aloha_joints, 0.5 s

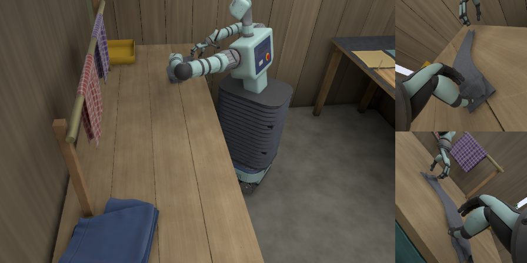R joints 66 63 -59 129 51 -40 49, 473 -33 863, 23 36 -91, 50 76 42, 40, tips 13 13 104, 18 66 105, 4 66 105. L joints 54 97 -52 131 88 -38 22, 450 242 844, 5 -6 -100, -71 70 -8, 40, tips 13 -13 104, 18 -66 105, 3 -66 105. Torso joints 150. Base. Camera -612 1652 1893, 40 -64 -66, -83 -55 4
[0.945, 1.686, -0.902, 2.291, 1.542, -0.667, 0.389, 0.50, 0.013, -0.013, 0.104, 0.018, -0.066, 0.105, 0.003, -0.066, 0.105, 1.146, 1.097, -1.035, 2.247, 0.887, -0.701, 0.859, 0.50, 0.013, 0.013, 0.104, 0.018, 0.066, 0.105, 0.004, 0.066, 0.105, 0.150, 0.000, 0.000, 0.000]

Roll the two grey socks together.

[0.947, 1.664, -0.906, 2.286, 1.523, -0.683, 0.411, 0.57, 0.013, -0.010, 0.104, 0.018, -0.069, 0.105, 0.003, -0.069, 0.105, 1.146, 1.099, -1.036, 2.246, 0.889, -0.699, 0.857, 0.50, 0.013, 0.012, 0.105, 0.018, 0.066, 0.105, 0.004, 0.066, 0.106, 0.150, 0.000, 0.000, 0.000]
